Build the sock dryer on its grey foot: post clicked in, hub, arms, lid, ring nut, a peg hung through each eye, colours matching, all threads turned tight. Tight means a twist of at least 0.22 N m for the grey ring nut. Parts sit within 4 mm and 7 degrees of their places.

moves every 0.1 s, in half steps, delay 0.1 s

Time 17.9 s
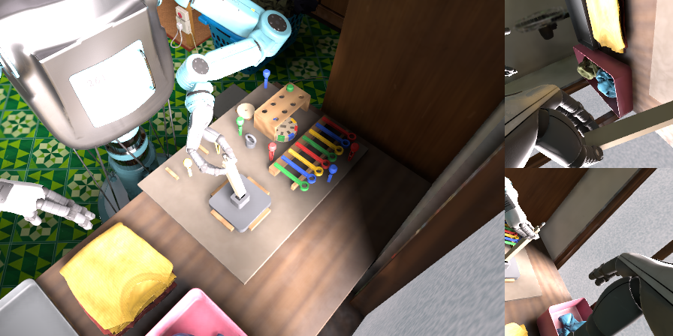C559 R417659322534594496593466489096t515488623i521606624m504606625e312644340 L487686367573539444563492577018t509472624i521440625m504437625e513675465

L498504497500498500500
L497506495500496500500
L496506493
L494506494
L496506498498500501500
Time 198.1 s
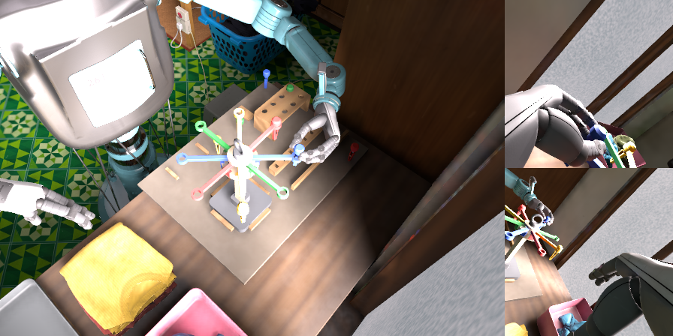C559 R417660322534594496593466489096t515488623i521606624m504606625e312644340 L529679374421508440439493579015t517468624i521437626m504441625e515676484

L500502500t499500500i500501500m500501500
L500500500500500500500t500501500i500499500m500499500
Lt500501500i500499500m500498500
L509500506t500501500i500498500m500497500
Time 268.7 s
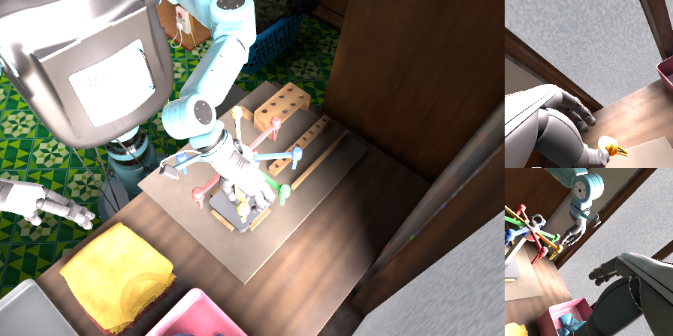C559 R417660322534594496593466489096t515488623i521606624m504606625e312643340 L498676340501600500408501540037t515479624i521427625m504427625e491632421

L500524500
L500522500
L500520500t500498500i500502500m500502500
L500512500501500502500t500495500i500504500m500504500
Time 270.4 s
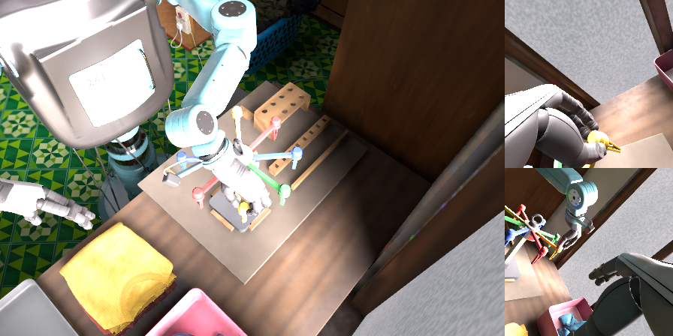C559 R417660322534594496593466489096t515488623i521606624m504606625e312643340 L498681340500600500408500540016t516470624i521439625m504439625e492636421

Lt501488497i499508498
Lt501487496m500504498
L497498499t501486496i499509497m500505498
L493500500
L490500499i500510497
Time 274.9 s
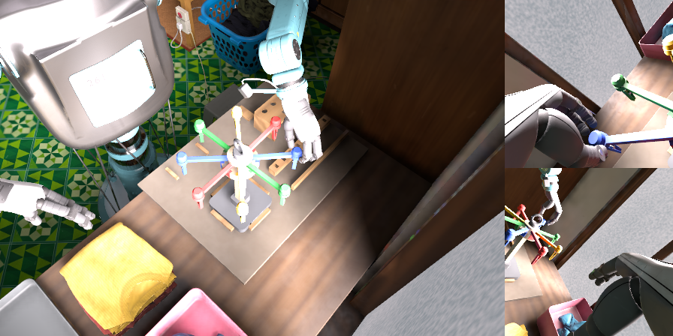C559 R417660322534594496593466489096t515488623i521606624m504606625e312644340 L528681375500600500441500581027t515474624i521432625m504433625e521639468

Lt500496500i500504500m500505500
Lt500501500i500504500m500505500
L500500500i500504500m500505500
Li500504500m500505500
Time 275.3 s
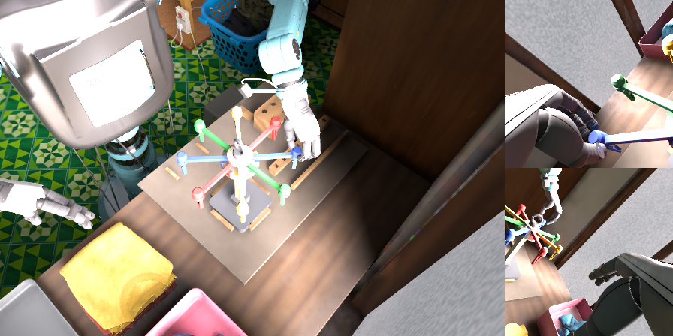C559 R417660322534594496593466489096t515488623i521606624m504606625e312644340 L527681375500600500441500581019t515472624i521437625m504439625e521639468

Li500505500m501500500
Lt500495499i499502499m501502499
Lt501487497i499506498m500504498
Lt501485496i499507497m500505497
Li500508497
Li500509497m500506498
hold
L501500497
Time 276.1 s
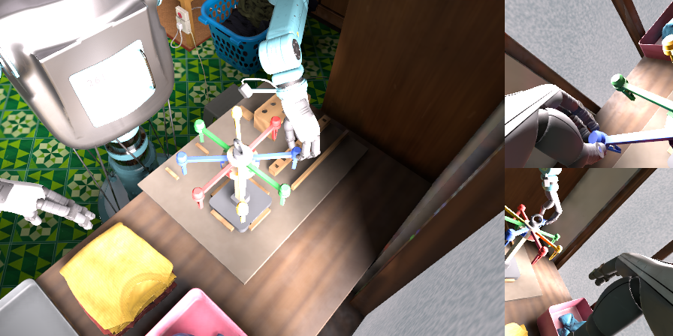C559 R417660322534594496593466489096t515488623i521606624m504606625e312644340 L527681375500600500441500581015t516471624i522440625m504442625e521639468

L500500493
L501500490
L501500490
hold
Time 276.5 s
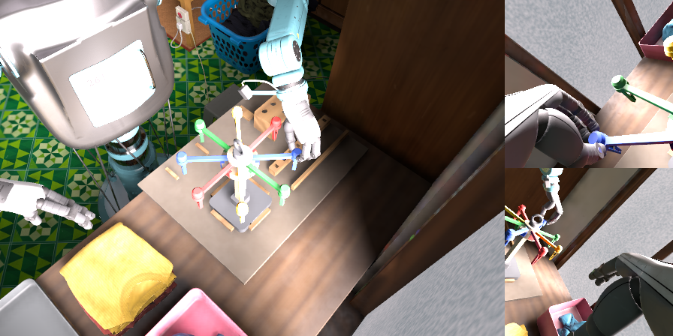C559 R417660322534594496593466489096t515488623i521606624m504606625e312644340 L528681374500600500441500581015t515472624i522441625m503442625e521639466

hold
L499500503
L499500506t501489497i499505498m501504498
Lt500496499i500502499m500501499
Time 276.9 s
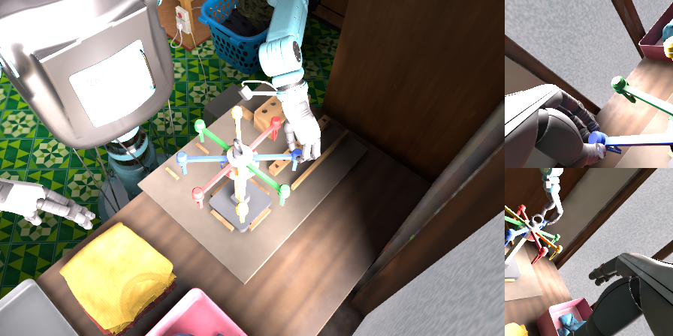C559 R417660322534594496593466489096t515488623i521606624m504606625e312644340 L528681373500600500441500581015t515472624i522441625m503442625e521639466

L499500503t500501500i500499500m500499500
Lt500502500
Lt500502500i500499500m500499500
Lt500503500i500498500m500498500
Lt500505500i500494500m500493500
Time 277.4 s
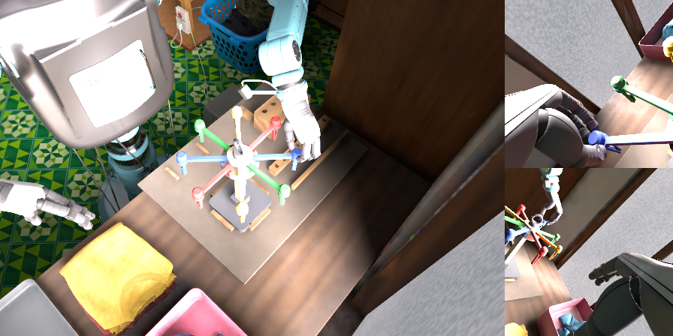C559 R417660322534594496593466489096t515488623i521606624m504606625e312644340 L527681374500600500441500581020t515474624i522438625m503440626e521639467

Lt500504500i500492500m500489499
Lt500501500i500494500m500492499
Lm501496500
L500498500i499500500
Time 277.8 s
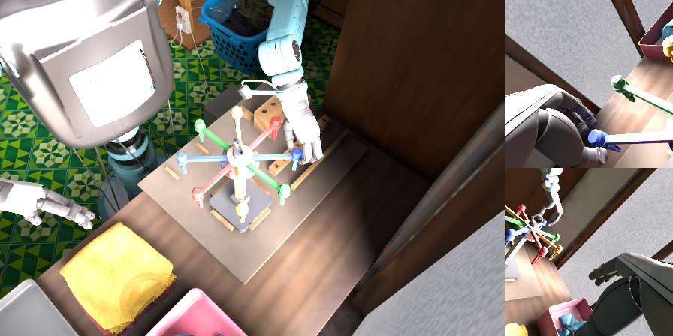C559 R417660322534594496593466489096t515488623i521606624m504606625e312644340 L527681374500600500441500581032t515477624i522430625m503430625e521639467

L500488500
L499478503t501503500i500496500m500497500
L494472513t501509500i500491500m500491500
L487472531502502499500i500491500
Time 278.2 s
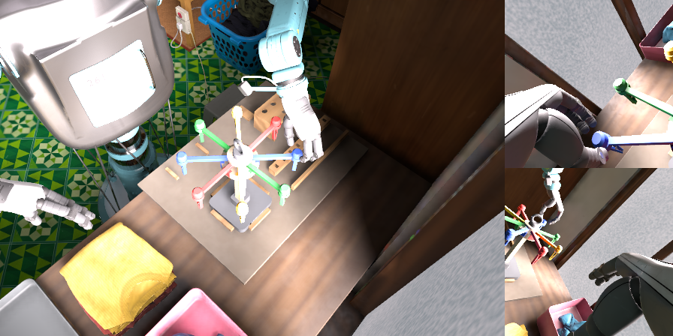C559 R417660322534594496593466489096t515488623i521606624m504606625e312644340 L527678374500600500441500581036t515478624i521428625m504428625e521638467

L476468554502510499500e507482553
L467462577500520500500e507484575
L460456594501532502500e504488596
L456452604501542502500e497490608
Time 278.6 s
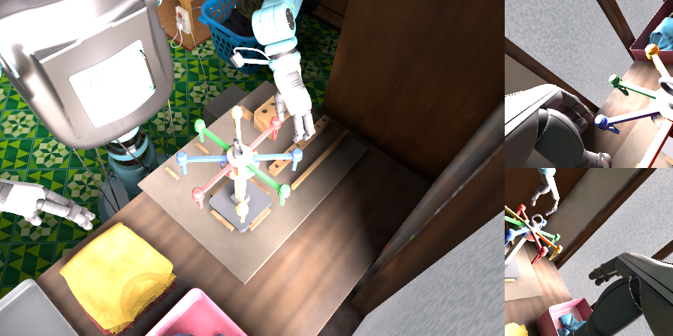C559 R417660322534594496593466489096t515488623i521606624m504606625e312644340 L522671387501600500449501586050t515486624i521421625m504421625e522635477

L454448608501544502500
L456446607501538502500
L460452594501524502500
L464460579
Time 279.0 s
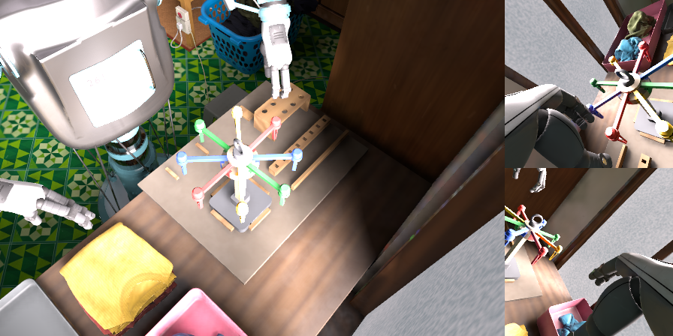C559 R417660322534594496593466489096t515488623i521606624m504606625e312644340 L512660409501600500475501597050t516486624i521421625m504421625e520634499

L473470557
L482482534
L491492516
hold
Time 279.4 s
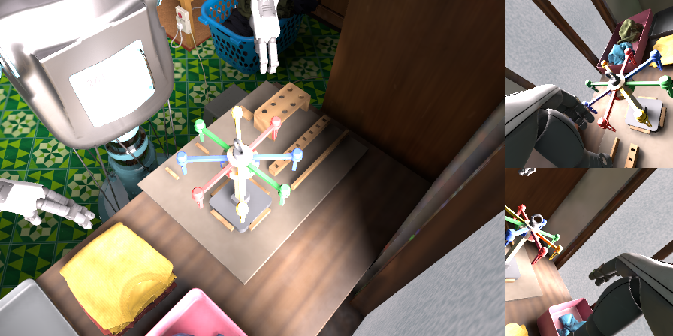C559 R417660322534594496593466489096t515488623i521606624m504606625e312644340 L507655420501600500477500597050t516486624i521421625m504421625e517633509

hold
hold
hold
hold
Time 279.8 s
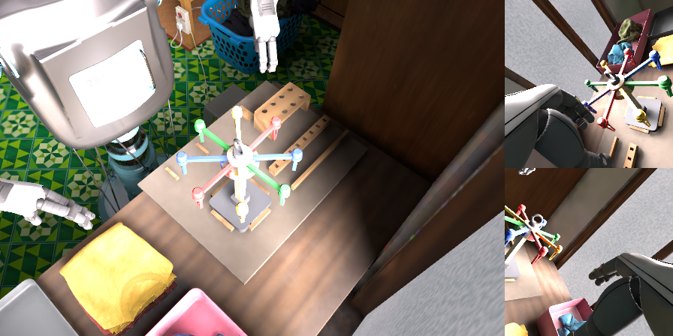C559 R417660322534594496593466489096t515488623i521606624m504606625e312644340 L507654420500600500477500597050t516486624i521421625m504421625e517633509

hold
hold
hold
hold
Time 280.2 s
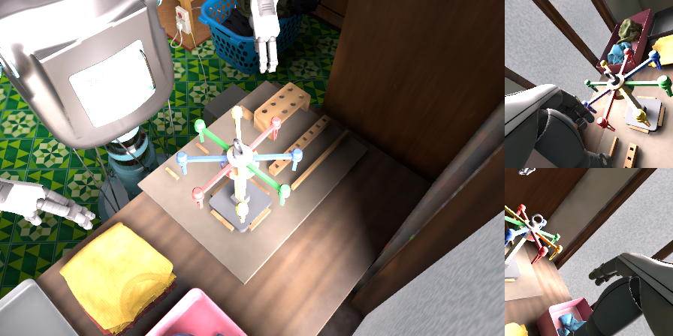C559 R417660322534594496593466489096t515488623i521606624m504606625e312644340 L507655420500600500477500597050t516486624i521421625m504421625e517633509

done
